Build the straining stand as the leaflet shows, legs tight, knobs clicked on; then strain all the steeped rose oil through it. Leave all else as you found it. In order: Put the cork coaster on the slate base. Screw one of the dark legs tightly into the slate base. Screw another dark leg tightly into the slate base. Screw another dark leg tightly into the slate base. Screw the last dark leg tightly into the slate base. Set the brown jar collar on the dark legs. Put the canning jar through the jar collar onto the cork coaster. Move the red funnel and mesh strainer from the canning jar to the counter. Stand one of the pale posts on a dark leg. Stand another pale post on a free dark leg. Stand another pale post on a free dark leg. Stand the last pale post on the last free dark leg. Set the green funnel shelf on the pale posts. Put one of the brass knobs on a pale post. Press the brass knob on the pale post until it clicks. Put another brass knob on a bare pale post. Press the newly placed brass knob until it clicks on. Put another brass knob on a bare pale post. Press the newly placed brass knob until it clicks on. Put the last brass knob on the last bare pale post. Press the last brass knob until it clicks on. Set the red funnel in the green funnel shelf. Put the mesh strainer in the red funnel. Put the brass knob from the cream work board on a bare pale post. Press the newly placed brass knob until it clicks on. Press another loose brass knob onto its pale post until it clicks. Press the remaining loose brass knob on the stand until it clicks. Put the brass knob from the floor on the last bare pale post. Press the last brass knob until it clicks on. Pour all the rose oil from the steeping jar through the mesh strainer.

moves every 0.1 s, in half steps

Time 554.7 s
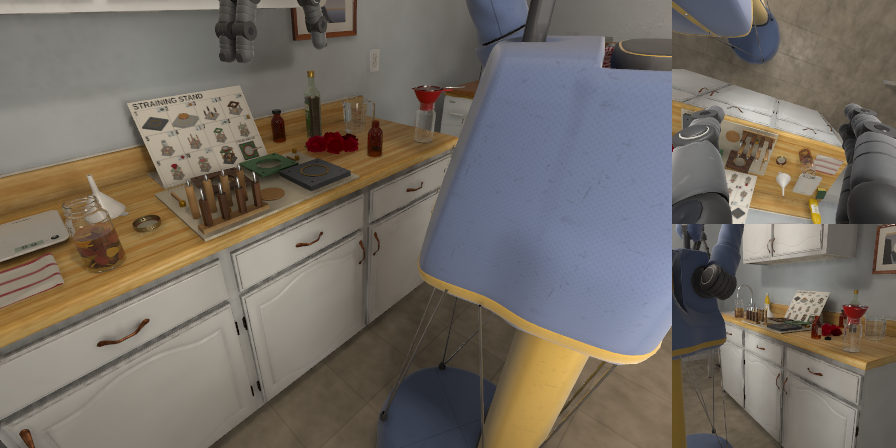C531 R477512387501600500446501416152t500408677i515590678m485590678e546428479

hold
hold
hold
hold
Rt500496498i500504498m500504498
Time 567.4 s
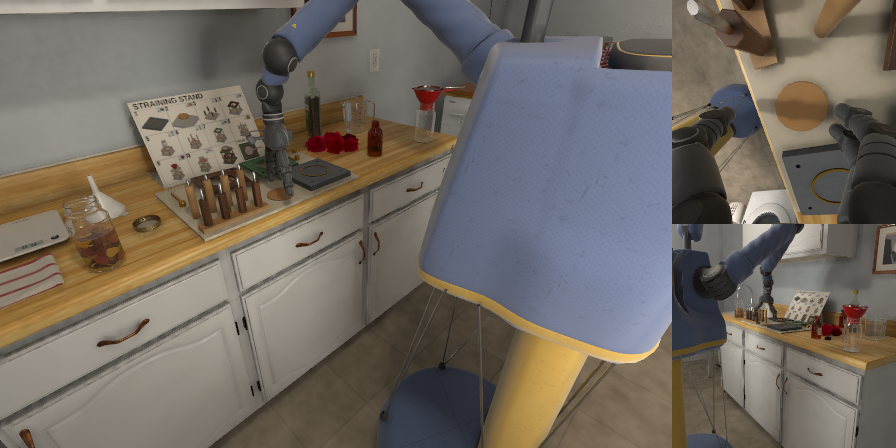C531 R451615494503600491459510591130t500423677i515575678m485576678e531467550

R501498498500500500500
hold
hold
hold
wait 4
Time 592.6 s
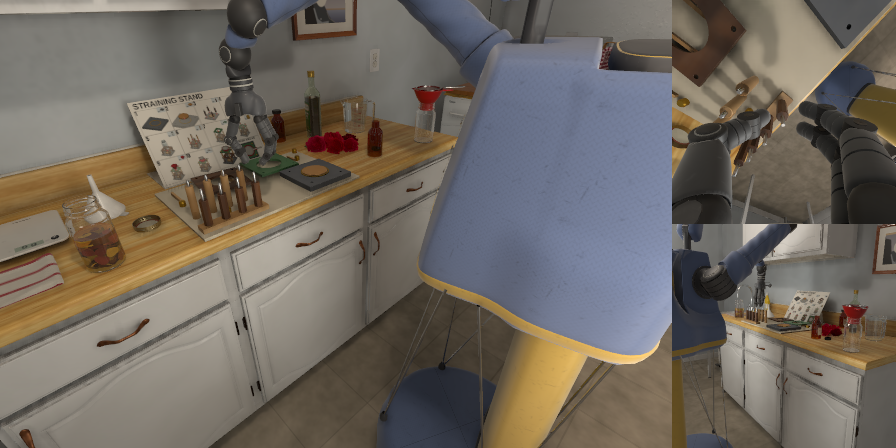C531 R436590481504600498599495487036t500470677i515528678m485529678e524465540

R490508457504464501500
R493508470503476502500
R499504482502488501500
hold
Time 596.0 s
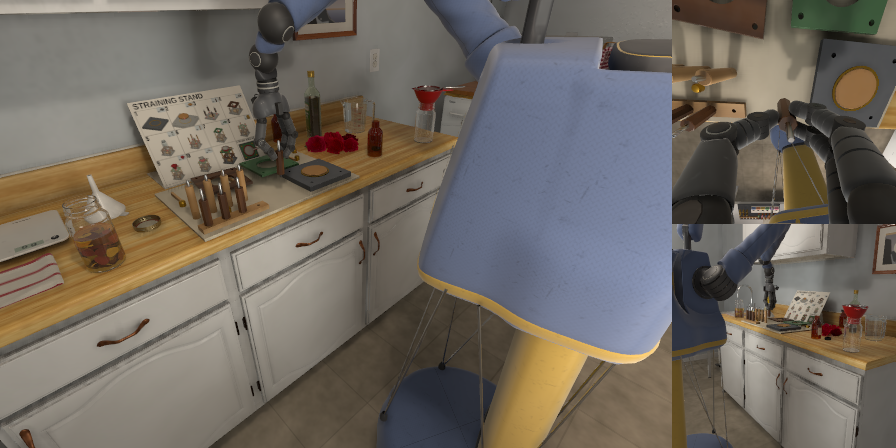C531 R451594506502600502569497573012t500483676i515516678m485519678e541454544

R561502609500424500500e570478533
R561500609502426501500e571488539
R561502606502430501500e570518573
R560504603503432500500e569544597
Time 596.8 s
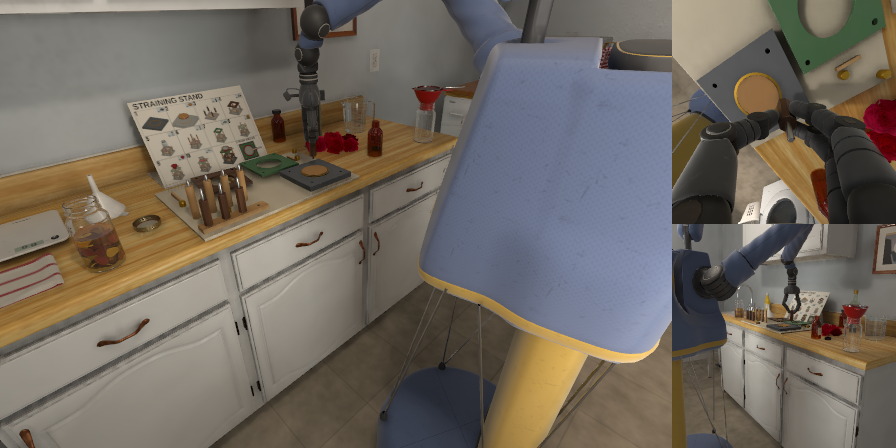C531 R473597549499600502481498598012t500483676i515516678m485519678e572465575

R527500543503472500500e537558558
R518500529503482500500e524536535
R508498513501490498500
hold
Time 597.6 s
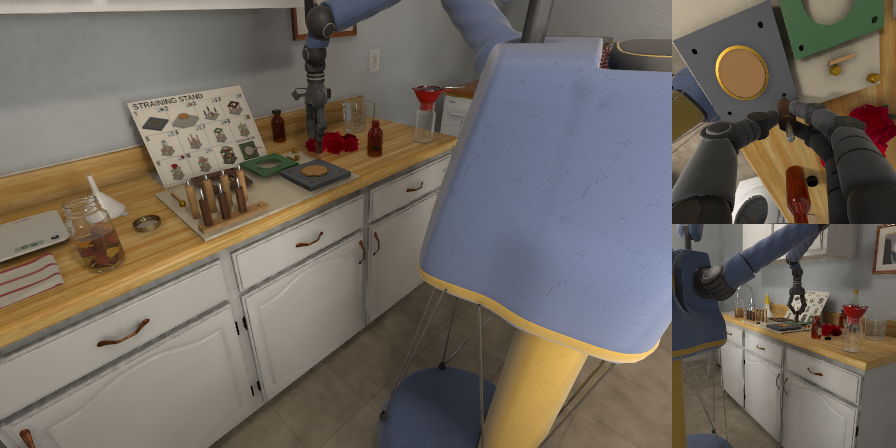C531 R477597557500600503466497594012t500483676i515516678m485519678e578473583

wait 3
Ri500487495m500484494
R501496496
hold
R500496497
R500496497
hold
hold
R498500496502500501500
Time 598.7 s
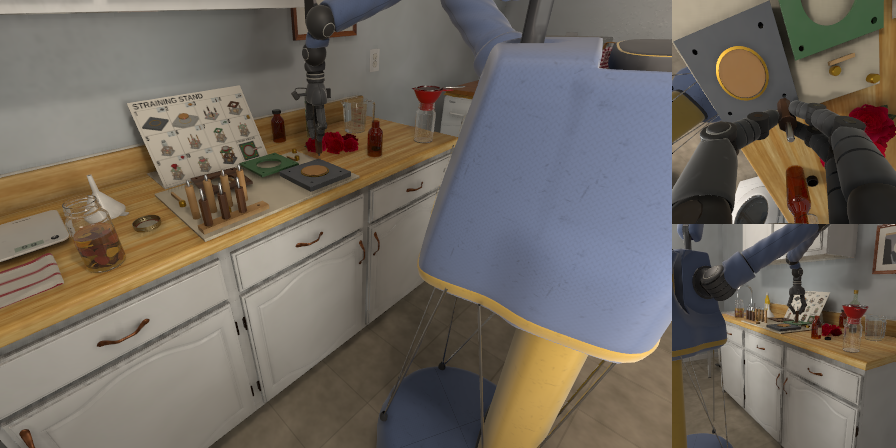C531 R477597557500600503466497594012t500483676i515516678m485519678e578473583

R496504495503500500500
R495508494503500500500
R494508495503500500500
R494506495504500501500
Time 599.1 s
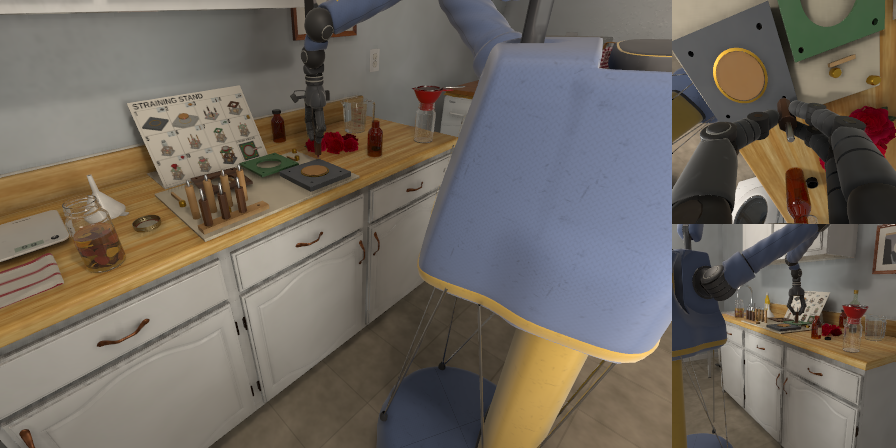C531 R476599556500600504466496594012t500483676i515516678m485519678e575473582

R495506494
R496506495503500500500
R498508496503500500500
R498508496
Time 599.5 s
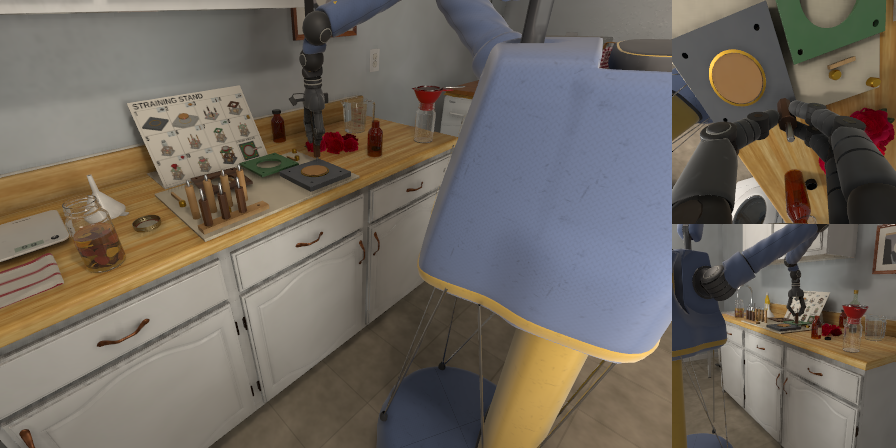C531 R475601556500600507466494594012t500483676i515516678m485519678e573473582

R501510496
R500510497
R500508497
R500508497
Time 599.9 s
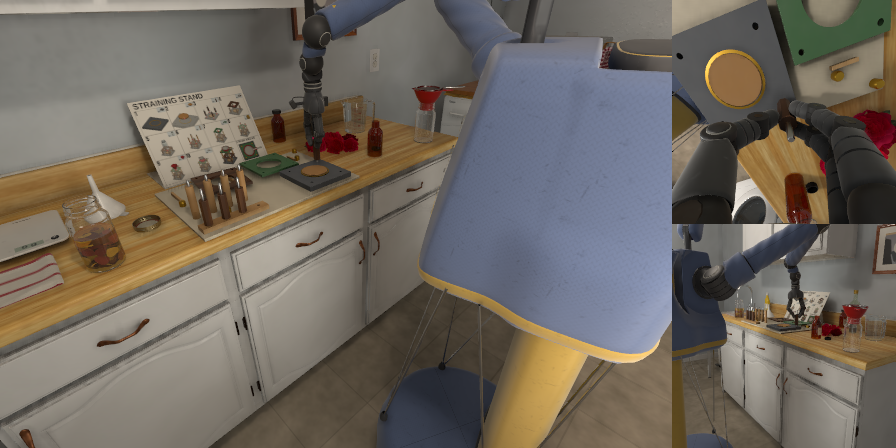C531 R475604556500600507466493594012t500483676i515516678m485519678e572474582

R502510497
R502510497e496520512
R500506497e496524515
R500496497e498500499
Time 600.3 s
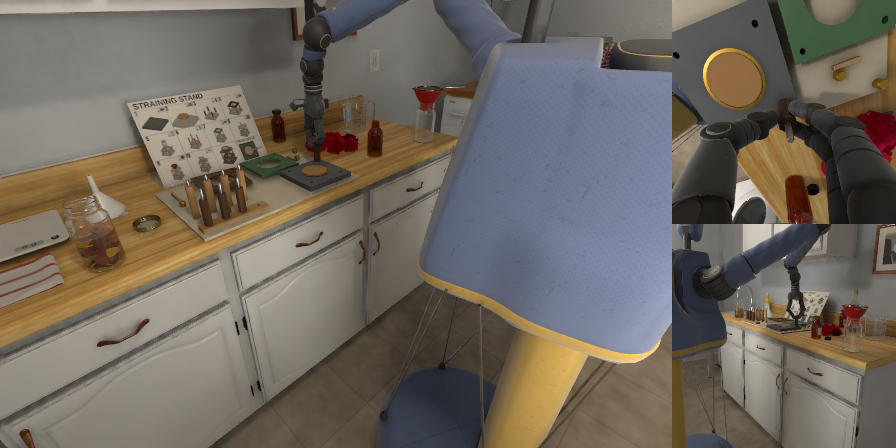C531 R475605556500600507466493594012t500483676i515515677m485519678e571477584

hold
hold
hold
hold
hold
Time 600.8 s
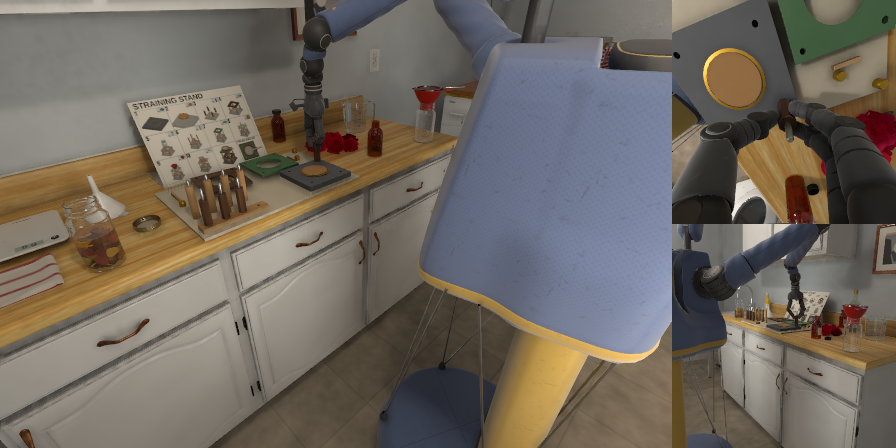C531 R475605556500600507466493594012t500483676i515515677m485519678e571475583

R498498499500522500500
R497498498500548500500
R496498499500574500500
R496498499500594500500e484522508
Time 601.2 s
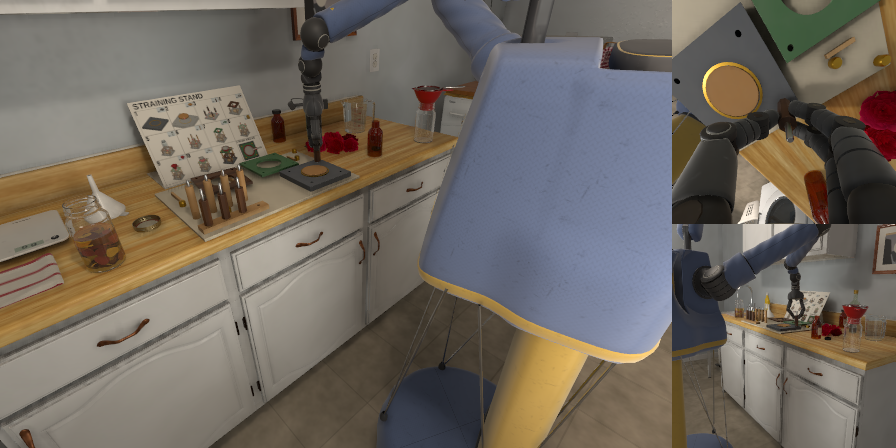C531 R475605556502600506496494600012t500483676i515515677m485519678e570477584

R494498501500604500500
R496498502500606500500
R496498502500606500500e492528514
R498498503501606498500
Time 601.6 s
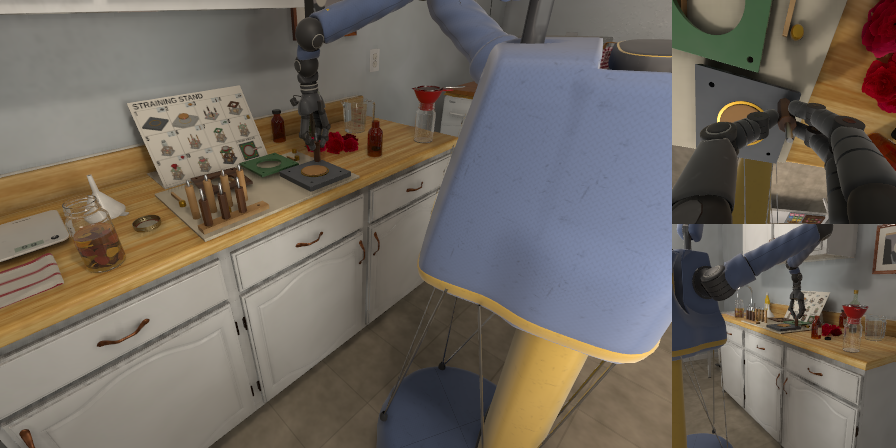C531 R474605556505600503565494576012t500483676i515515677m485519678e568482586

R498498503501604498500
R500498503500606500500e506532522
R500498503502606501500
R502498504502604501500
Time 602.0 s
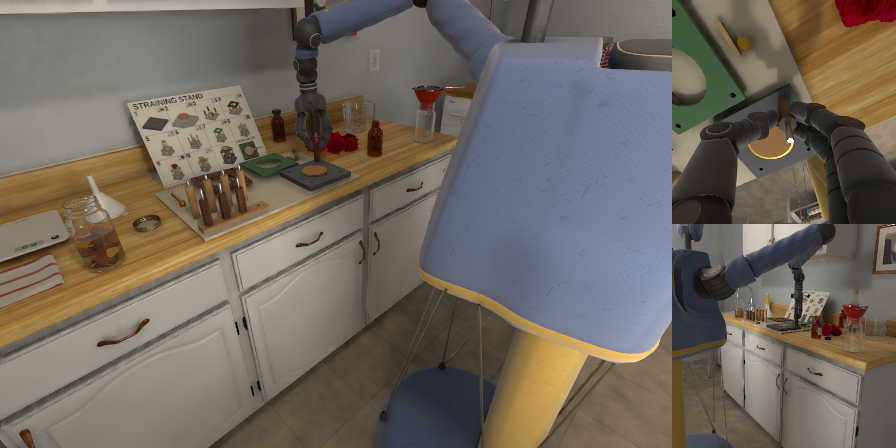C531 R474605557506600499599494511012t500483676i515515677m485519678e569487590

R503498502500602500500e516534522
R503498502500602500500
R504498501500602500500
R504498501500602500500e522530521
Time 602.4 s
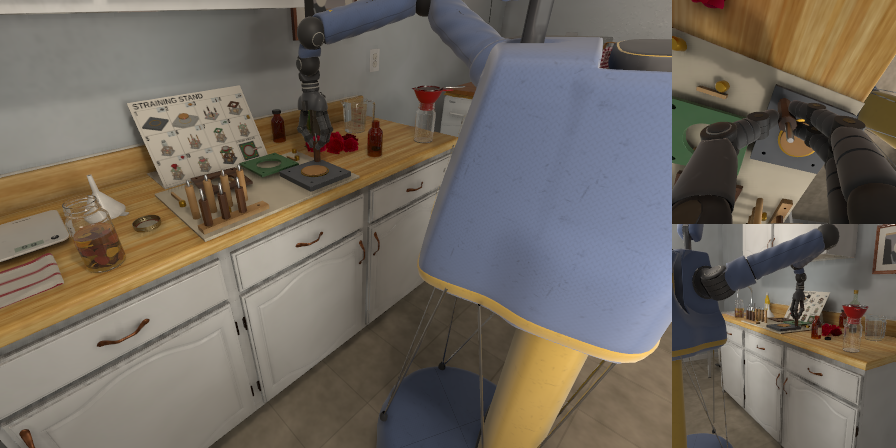C531 R474605558504600496586494450012t500483676i515515677m485519678e573494594

R506498499500600500500
R504498498500600500500
R504498498500598500500e522526517
R505498496500598500500
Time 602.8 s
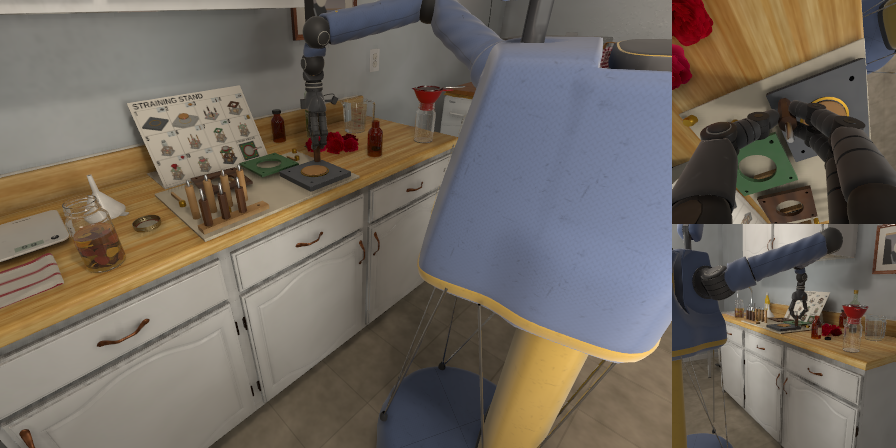C531 R475605558499600494523494403012t500483676i515515678m485519678e578499598

R504498495500596500500e516520512
R504498495500596500500
R502498494500596500500e510518510
R502498494500598500500
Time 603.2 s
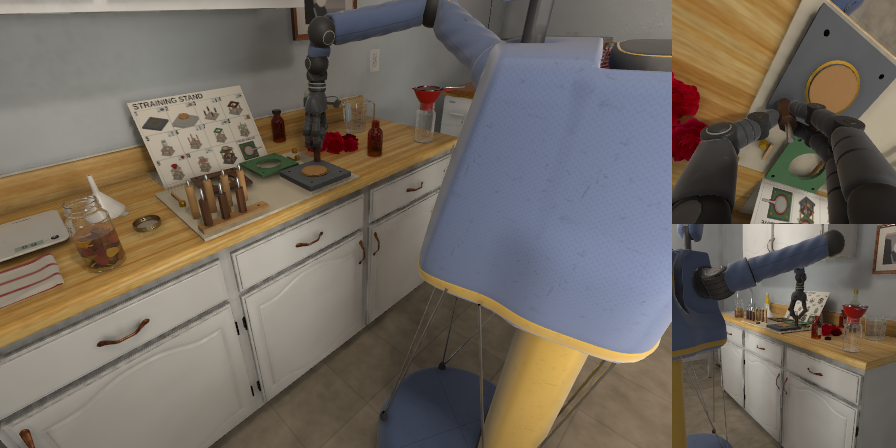C531 R476605558495600496456494411012t500483676i515515678m485519678e581502600

R502498494500596500500e504512505
R500498493500594500500
R500498493500594500500m500483493e496502499
R499498494500592500500e494480491
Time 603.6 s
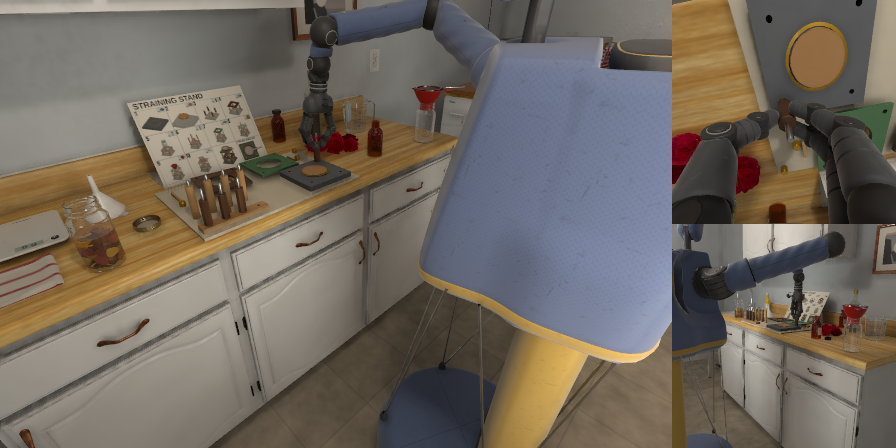C531 R476605557494600499409494459012t500483676i515515678m485519678e581503600

R498498493502592501500e491476488
R498498493502584501500
R498498496500552500500
R500498497500520500500
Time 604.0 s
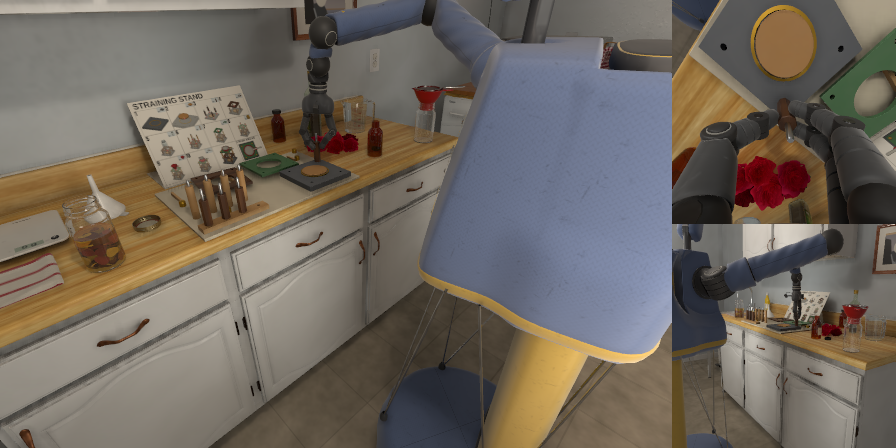C531 R476605556494600503401494513012t500483676i515515677m485518678e578500599

hold
hold
R500498497500496500500t500512495i500492497m500488495e502490497
R500498497500494500500t500504499i500498499m500497499e502484494
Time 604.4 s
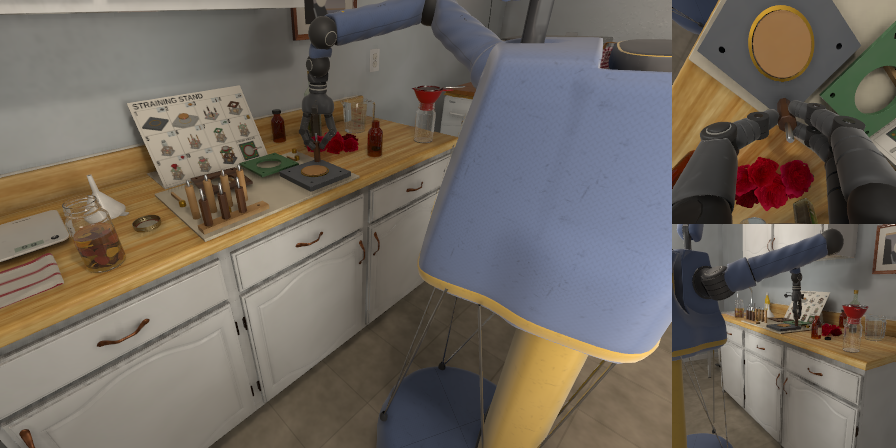C531 R476605556494600503401494514012t500482676i515515678m485518677e578500598

R500498497500488500500t500499500i500501500m500501500e504488495
R500498500500476500500t500498500i500502500m500502500
R500498500500448500500t500497500i500503500m500503500
R502498501501420498500t500497500i500504500m500504500e506500502
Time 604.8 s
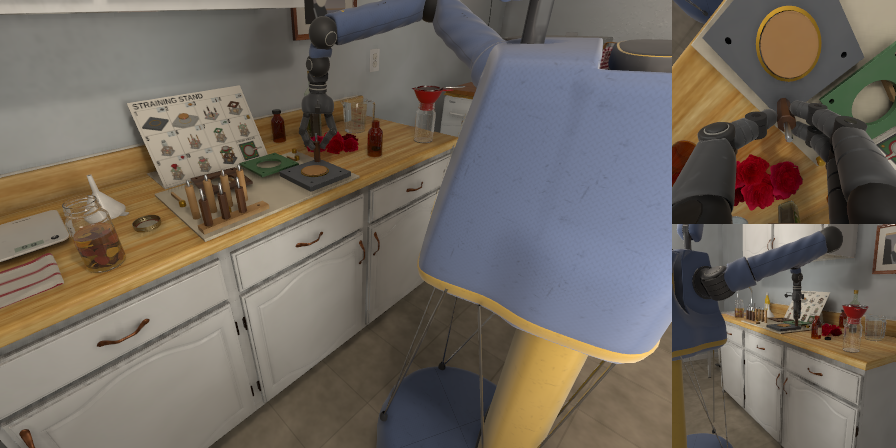C531 R476605556494600502400494495017t500479677i515518678m485521678e579498598

R502498501501406496500
R499496502501404496500m500501500e496488495
R497496500500404497500t500499500i500502500m500499500
R497496500501404498500t500499500i500502500m500499500e493488492
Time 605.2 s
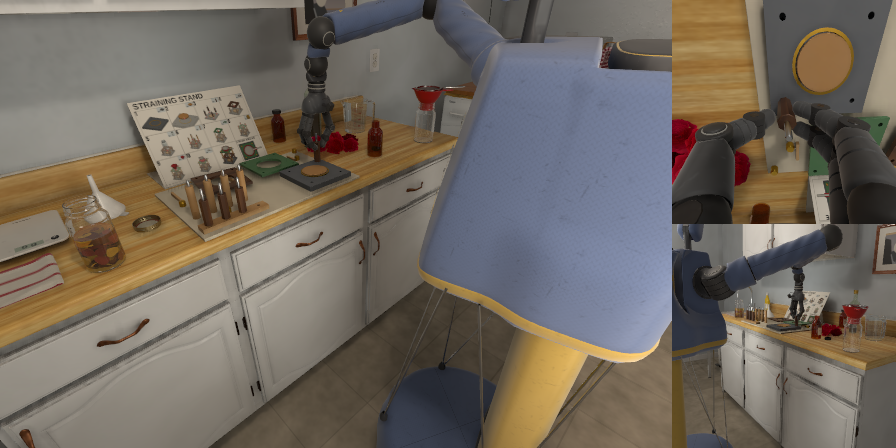C531 R476605557496600498426496433022t500477677i515521678m485523678e579495596

R498496499503404500500
R497496498504402498500t500499500e485480486
R497496498504400498500i500501500
R495496496504400498500t500499500e486476485
